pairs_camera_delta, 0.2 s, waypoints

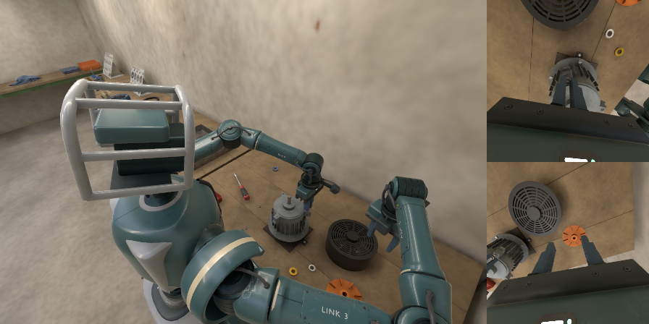R 405 230 650, 9 78 62, 51 50 -70, 50. L 252 172 860, 10 79 61, -73 47 -49, 9. Base. Camera 869, -10 -79 -61

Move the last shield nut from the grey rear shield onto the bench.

R: position x=+0 y=+0 z=+0 | L: position x=-5 y=-18 z=-12 rotation rx=+0.9 ry=+5.3 rz=+3.7 grip=-9
